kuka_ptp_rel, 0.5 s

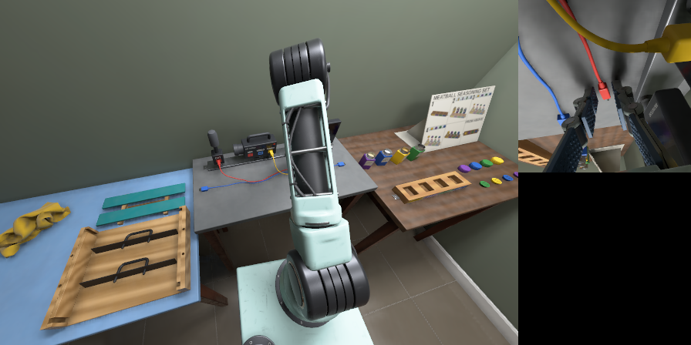R joints -3 45 -23 102 139 -22 -82, 559 -279 24, 17 -55 -82, 95 30 0, 24. Torso joints 388. Camera -4 122 639, 63 -11 -77, -17 -99 0

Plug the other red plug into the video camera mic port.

PTP_REL {A1 -0.02, A2 0.27, A3 0.05, A4 -0.35, A5 0.23, A6 -0.44, A7 0.27}
GRIP(0.2)
